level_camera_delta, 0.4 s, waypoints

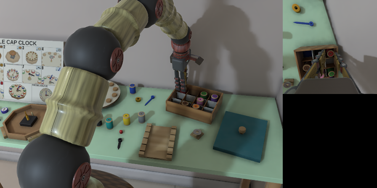R 148 763 1060, 9 98 17, 47 -19 86, 34. Base. Camera 843, -3 61 79, 100 5 0

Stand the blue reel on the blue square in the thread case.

R457476510496496501509
